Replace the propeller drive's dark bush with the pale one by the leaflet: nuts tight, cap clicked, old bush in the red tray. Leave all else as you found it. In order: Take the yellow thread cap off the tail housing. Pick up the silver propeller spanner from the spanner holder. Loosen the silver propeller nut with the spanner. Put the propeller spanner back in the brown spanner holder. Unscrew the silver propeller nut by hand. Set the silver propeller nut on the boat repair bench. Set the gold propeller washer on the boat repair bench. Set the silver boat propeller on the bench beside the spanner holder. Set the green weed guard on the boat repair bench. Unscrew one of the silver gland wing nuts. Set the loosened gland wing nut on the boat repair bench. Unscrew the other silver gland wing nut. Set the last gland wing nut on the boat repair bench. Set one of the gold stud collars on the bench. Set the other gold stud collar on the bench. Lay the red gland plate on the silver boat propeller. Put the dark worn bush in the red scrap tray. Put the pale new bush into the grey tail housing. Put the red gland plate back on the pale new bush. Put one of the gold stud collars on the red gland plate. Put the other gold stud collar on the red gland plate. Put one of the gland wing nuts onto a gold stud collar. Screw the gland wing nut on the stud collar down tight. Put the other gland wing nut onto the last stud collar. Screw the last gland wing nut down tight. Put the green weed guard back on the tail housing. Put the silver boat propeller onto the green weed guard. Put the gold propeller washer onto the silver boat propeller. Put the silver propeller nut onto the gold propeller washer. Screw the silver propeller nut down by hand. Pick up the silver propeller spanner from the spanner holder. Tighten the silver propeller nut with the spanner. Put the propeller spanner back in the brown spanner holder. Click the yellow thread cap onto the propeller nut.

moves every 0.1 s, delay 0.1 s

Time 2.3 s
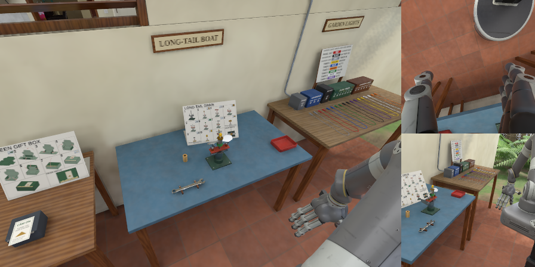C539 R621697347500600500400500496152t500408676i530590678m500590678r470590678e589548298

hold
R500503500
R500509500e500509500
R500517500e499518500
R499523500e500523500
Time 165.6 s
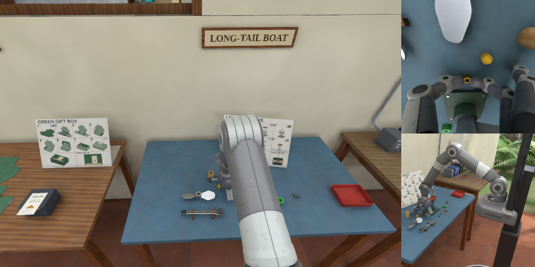C539 R539728408515599509494492599011t500480658i530596675m500514660r470594676e527579346

R500487500t500496500i500505498m500507500r500509496
R500475500i500518491m500505500r500519490
R501464500500500502500i500523487r500520489
R501455499499500504500i500519488r500518488
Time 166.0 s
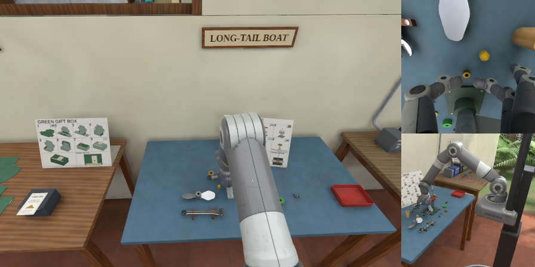C539 R539722408515599508494493600021t500476658i530601673m500521660r470602673e527574344

R501449500499500505500i500513490r500513490
R501447500499500505500r500509492
R501448500499500506500i500505496r500506495
R504452500499500506500
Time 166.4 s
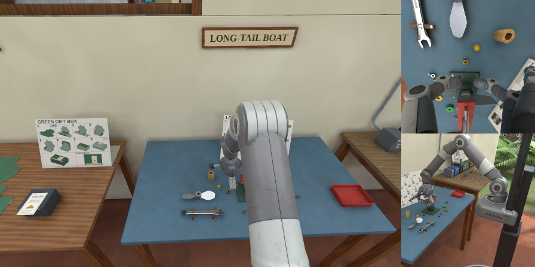C539 R539701408508599508494492600023t500475658i530622660m500522660r470621660e534560335

R510458500499500506500
R519462501499500507500
R530465502499501507500
R540469503499501507500i500500499
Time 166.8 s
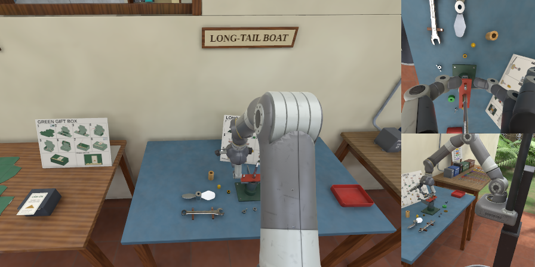C539 R544681408499600508494492600023t500475658i530624657m500522660r470625657e543551326

R545473502499500508500
R546478502499500508500i500501499
R544483502499500507500
R538491502499500505500
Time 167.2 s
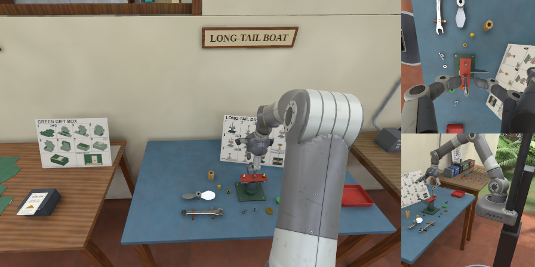C539 R562669409489599507495493600023t500475658i530624657m500522660r470625657e556549321

R532500502499500504500
R527510501500500504500
R524519501500501504500
R518528501500501503500
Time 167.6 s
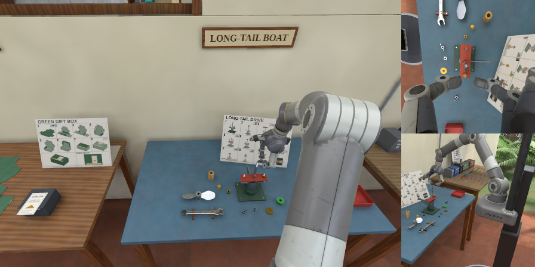C539 R576669410482598506495493600023t500475658i530625657m500522660r470625657e565553323

R513535501500500503500
R507540500500500504500
R504542499500500503500
R502536500501500502500
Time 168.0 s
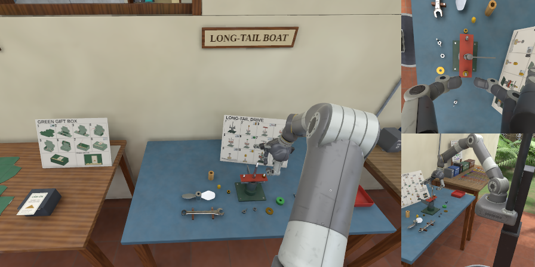C539 R582683410476597505496494600023t500475658i530625657m500522660r470625657e573562329

R500525500
R500516499
R500509500
R500505500
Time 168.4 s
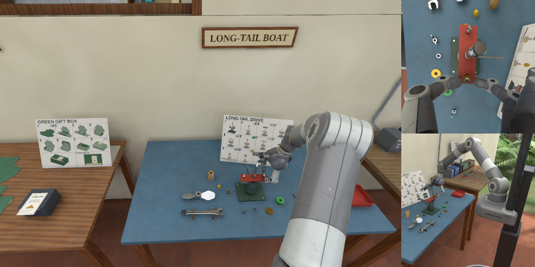C539 R583696410474596505496493600023t500475658i530625657m500522660r470624657e576568332

hold
hold
hold
hold
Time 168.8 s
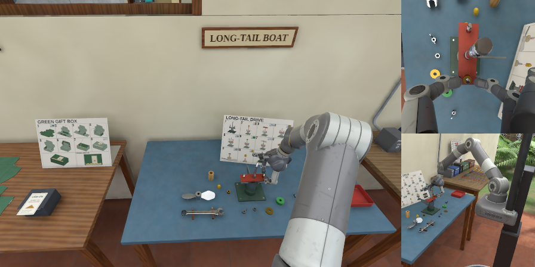C539 R583697410474596506496493600023t500475658i530625657m500522660r470624657e577569333

Rt500504500m500496500
Rt500505500m500495500
Rt500505500m500495500
Rt500504500m500495500
Rt500503500m500495500
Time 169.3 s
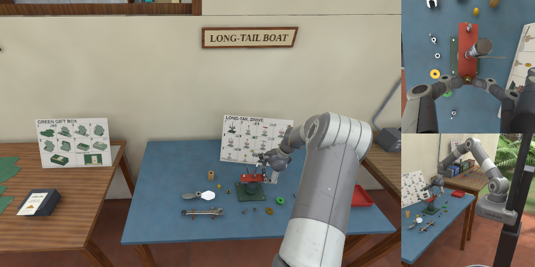C539 R583697410474596506496493600014t500479658i530625657m500517660r470624657e577569333

Rt500503500m500495500
Rt500499500m500499500
Rt500501499i500498502m500497498r500499501
Rt500502498i500494505m500495497r500496504
R499497500i500493506r500493506
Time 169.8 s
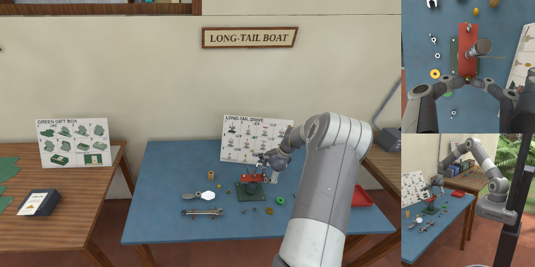C539 R583697410474596506496493600011t500480658i530625657m500514660r470624657e577569333

R500492500t500504498i500493506m500494497r500491507
R500483500i500492506r500492506
R500476500i500492506r500492506
R502475501500501500500i500492506r500492505
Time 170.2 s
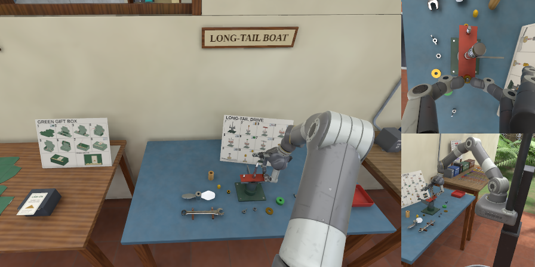C539 R583693410474596506496493600010t500480658i530617664m500514660r470615665e576567331

R506482503499502500500i500492505r500492505
R515496507500504500500i500493505m500494497r500492505
R523511511500505500500i500496502r500492505
R530525513500509501500i500496502r500492504
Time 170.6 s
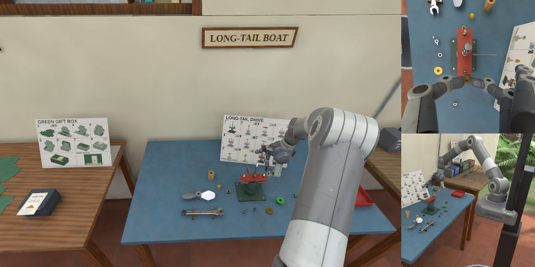C539 R584685412475596506499493600010t500481658i530608670m500514660r470607670e576565330

R531534515501512500500i500501499r500495503
R528539514502513500500
R522542511502513500500r500496501
R514544506502512499500r500498501
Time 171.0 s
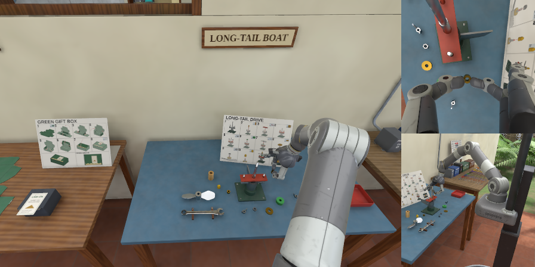C539 R598699418475596511516493599010t500481658i530602674m500514660r470600675e582578336

R507544502502511499500
R502540500501509499500r500498501
R500535500501507499500
R499528501r500499500
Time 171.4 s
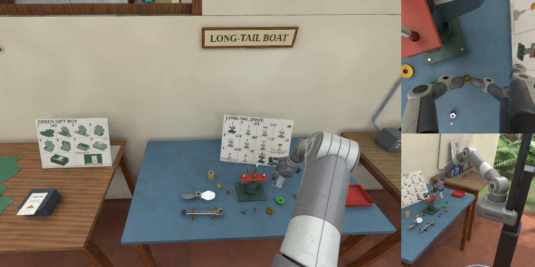C539 R603716420477596515530492595010t500480658i530603673m500514660r470598675e585589340

R499520500r500499500
R500512500m500495498
R500507500t500502499i500507495m500497499r500504498
R499504499500501500500t500503498i500509494m500496498r500507497
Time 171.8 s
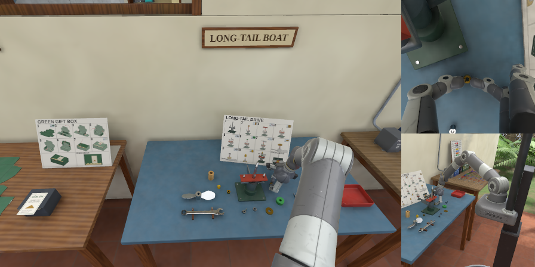C539 R602728420479596517534491594010t500481658i530603673m500514660r470595676e586595342

Rm500495498r500507497
Rm500495497r500503498
R500501500t500504498i500504497m500494497r500498501
Rt500503499m500495498r500498501
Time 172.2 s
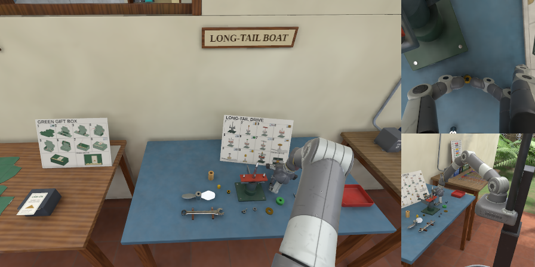C539 R602729420479596518535490593010t500481658i530608670m500514660r470602673e586595342

Ri500503498m500495497r500499500
Ri500503498m500494497r500498501
Rt500504498i500503498r500497502
Rt500503499i500500499m500495498r500497502
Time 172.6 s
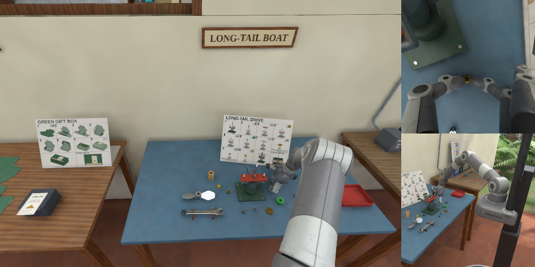C539 R602729420479596518535490593010t500481658i530609670m500514660r470602673e586595342

Rt500501499i500499501m500498499r500499500
R500500500t500499500i500499501m500501500r500500499
R500499500t500497500i500497502m500502500
R500498500t500496500i500499501m500504500
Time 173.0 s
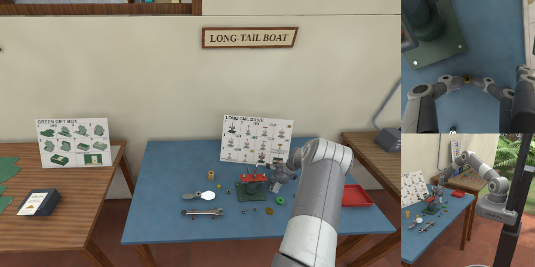C539 R602729420479596518535490593010t500481658i530609669m500514661r470602673e586595342

R500494500t500496500m500505500
R499489500t500498500i500506496m500505500r500504498
R499482500500499499500i500507495r500510494
R499478500499499498500i500513490r500513492
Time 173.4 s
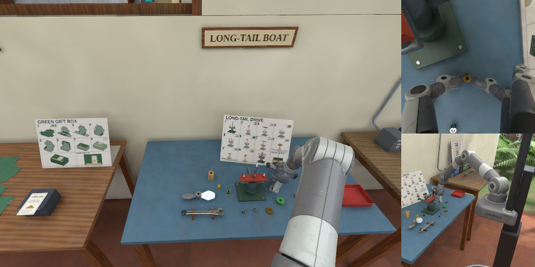C539 R602727420479596517535491593018t500477658i530606671m500518660r470602672e586593341

R498482499499499498500r500512492
R499488500499499498500i500509493r500510493
R500494500t500501500r500508495
Ri500505496r500506496
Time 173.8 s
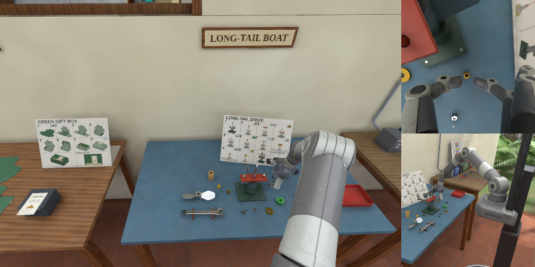C539 R602718420482597516533491594021t500477658i530615665m500521661r470616663e583587341

Ri500505496r500505496
Ri500505496
Ri500505495r500505496
Rt500492508i500505495m500508507
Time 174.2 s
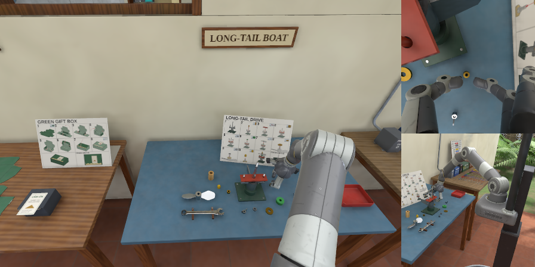C539 R602718420482597516533491594020t500477658i530620662m500521661r470621661e582587341

Rt500473519m500529518r500504496
Rt500447520m500548519r500501499
Rt500443512i500505496m500555511
Rt500453501m500539502
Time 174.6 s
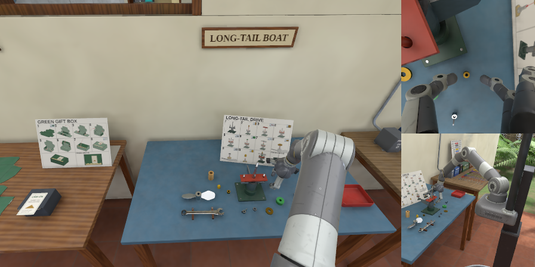C539 R602718420482597516533491594067t500456675i530620661m500546677r470625657e582587341

Rt500473496m500526497
Rt500486496i500504496
hold
R500499500t500502499i500502498m500497499
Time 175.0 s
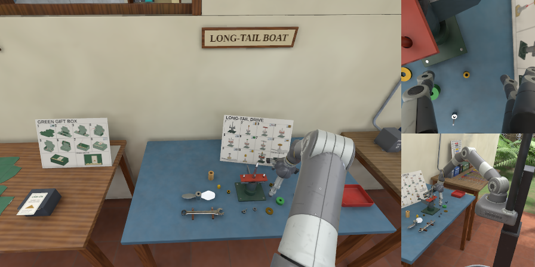C539 R602718420482597516533491594152t500411677i530623659m500587679r470625657e582587341

R500493500499499498500t500511500m500489500
R499484500499498496500t500512500m500489500
R498471500498496492500t500511500m500489500
R498461500496495488500t500508499m500489499
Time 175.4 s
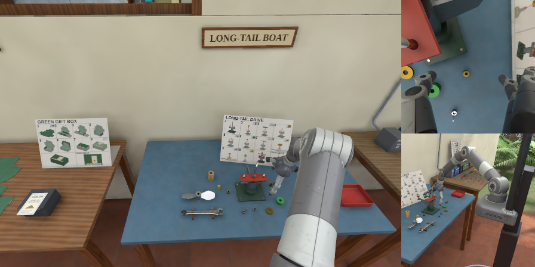C539 R601715420484598515531491595140t500417676i530622660m500580679r470625657e580584340

R494459500495494486500t500507500m500490500
R490462499495493485500t500506500m500489500
R487466497495493485500t500506500m500488500
R485470496496493485500t500507500m500489500
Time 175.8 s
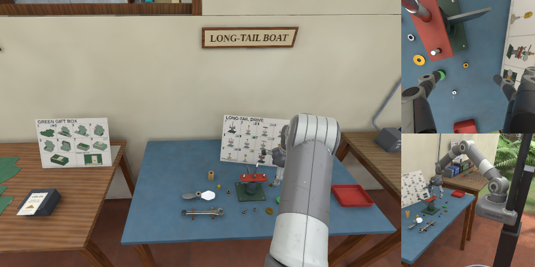C539 R600698419502600509521491597119t500426676i530622660m500568678r470625657e565572339

R480477495496493485500t500508500m500489500
R476483493497494485500t500508500m500488500
R470491491497494485500t500509500m500488500
R466497490497493484500t500509500m500488500
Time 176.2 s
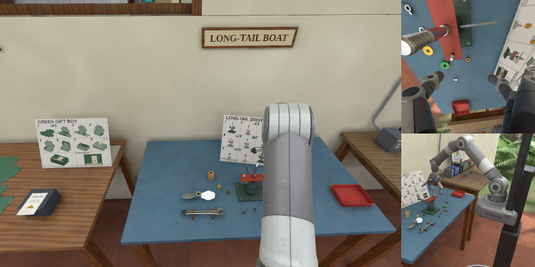C539 R592688417523597506509491599098t500433676i530622660m500554678r470625657e547563337

R463503489497493483500t500509500m500489500
R461508488498493483500t500509500m500495500
R463513489499494485500t500509500m500495500
R469518490500495488500t500509500
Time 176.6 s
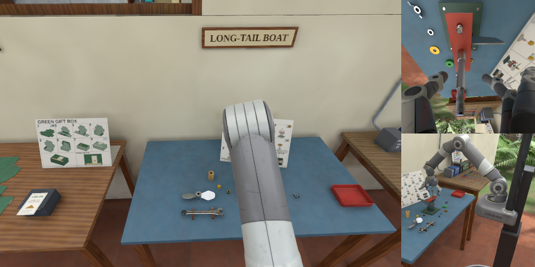C539 R577688412544589507497493600076t500443676i530622660m500542678r470625657e524563335

R481521494500497492500t500511500
R492520497499498495500t500511500
R498515499t500502499i500502498m500495499r500498501
R499510500t500502500i500503497m500499500r500499500
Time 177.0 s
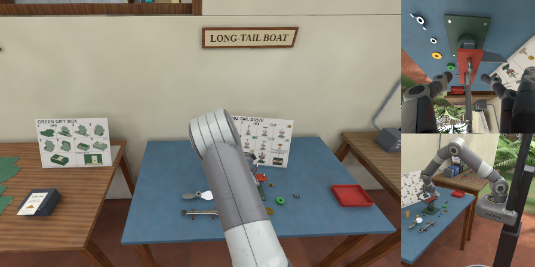C539 R568696409555583510491494599062t500454676i530622660m500539678r470625657e509569335

R500505500t500502499m500497499
Rt500504500i500505496m500502500r500502499
hold
hold
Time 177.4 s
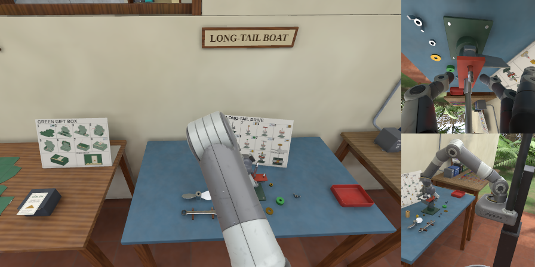C539 R568699409555583510491495599057t500456676i530622660m500537678r470624657e508572336

Ri500501499
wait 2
Rt500505500m500495500
hold
Rt500505500
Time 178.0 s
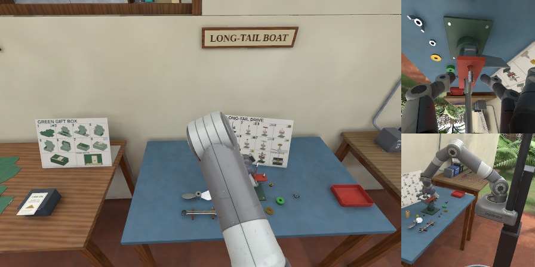C539 R568699409555583510491495599056t500459676i530625657m500538678r470625657e508571336

Rt500505500m500495500
Rt500505500m500495500
Rt500505500
Rt500505500m500496500
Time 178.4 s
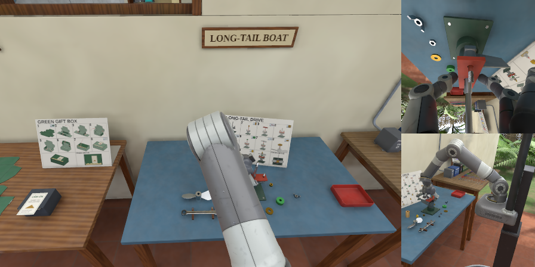C539 R568699409555583510491495599044t500465676i530625657m500532678r470625657e508571336

Rt500501500m500496500
Rt500503499m500497499
Rt500508498i500495504m500489497r500497503
Rt500513496i500493506m500482494r500493506
Rt500514496i500493506m500480494r500491508
R500498500t500514496i500492506m500479494r500492507
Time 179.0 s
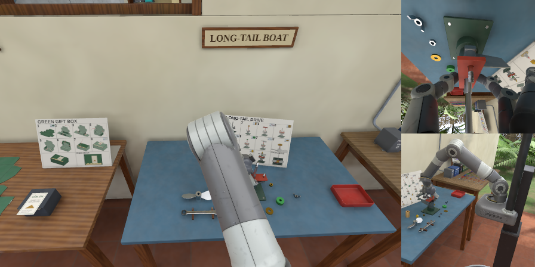C539 R568699409555583510491495599037t500468676i530621660m500529678r470622659e508571336

R500495500i500492506r500492506
R500487500i500492506r500492506
R500477500i500492505r500494504
R499470500i500492505m500480493r500494504
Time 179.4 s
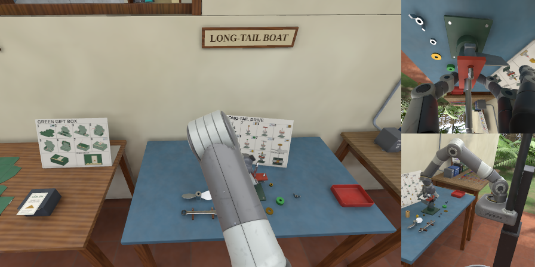C539 R568697409555583510491495599036t500469676i530614666m500528678r470613667e508570335

R499468500i500492505r500497502
R500468500i500492505r500497502
R501468500i500492504
R501467499i500495502
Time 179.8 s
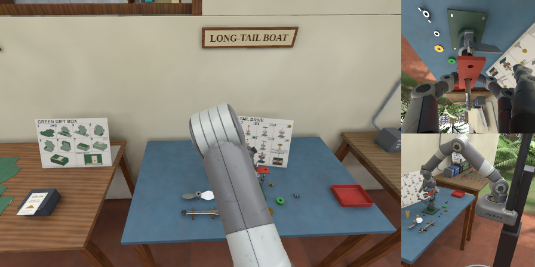C539 R568683409555583510490494599036t500469676i530603673m500528678r470607671e510561329

R500467500
R499468500i500497501
R499469500
R494474499
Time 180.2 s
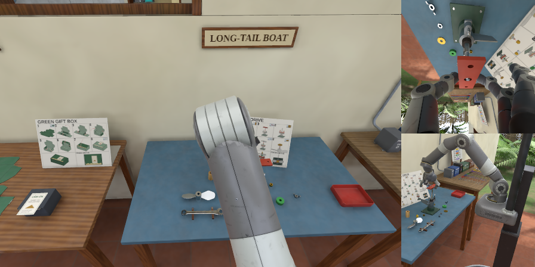C539 R568670409555583510490494599036t500469676i530598675m500528678r470606672e513554323

R486481498
R476491498
R466501496
R459510495
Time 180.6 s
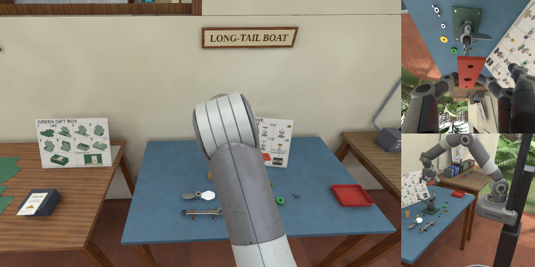C539 R562660408555583510490494599036t500469676i530596676m500528678r470606672e512551318

R455517494
R453522494
R452524494
R453524494
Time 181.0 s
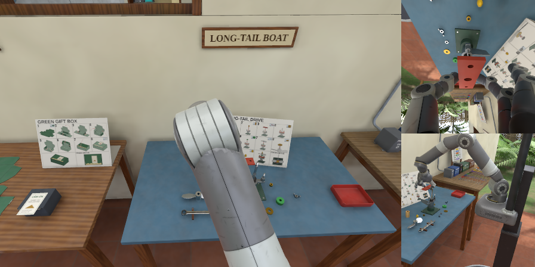C539 R542667406555583510490494599036t500469676i530596676m500528678r470606672e503554317

R454523494
R455524494
R457524494
R460526495
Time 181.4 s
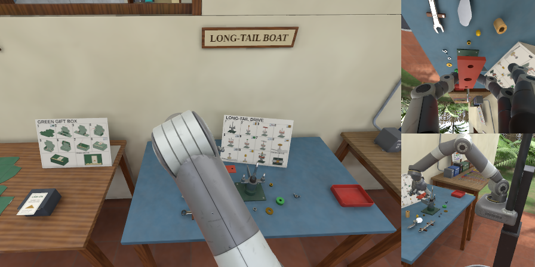C539 R522677403556583510491495599036t500469676i530596676m500528678r470606672e493561318

R463528495
R468530496
R473533497
R478537497
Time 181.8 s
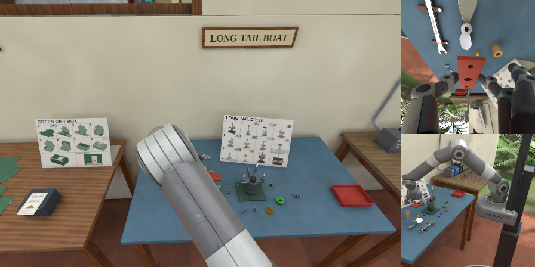C539 R506690401556582510491495599036t500469676i530596676m500528678r470606672e484570319

R482540498
R487540499501500501500
R493538499
R497532499
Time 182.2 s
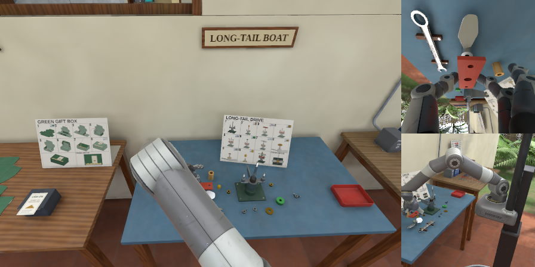C539 R497707400556582510491495599036t500469676i530596676m500528678r470606672e478583323

R499523500
R500515500
R500509499
R500505500
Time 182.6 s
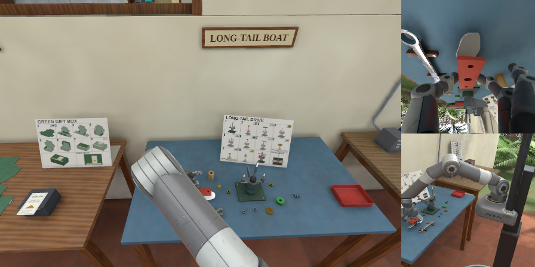C539 R497719399556583510491494599036t500469676i530596676m500528678r470606672e476591326

hold
R500500500
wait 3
Rt500507498m500490497
R500499500t500499500m500499500
Rt500498500m500501500
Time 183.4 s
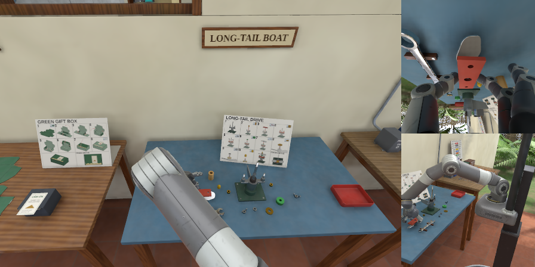C539 R496720400555583510491494599038t500468676i530596676m500529678r470606672e476592326

R500498500t500497500m500502500
R500492500t500497500m500503500
R502485500t500493500i500508496m500507500r500505496
R509479501t500494500i500518490m500507500r500510493
R519477502t500496500i500520488m500505500r500515489
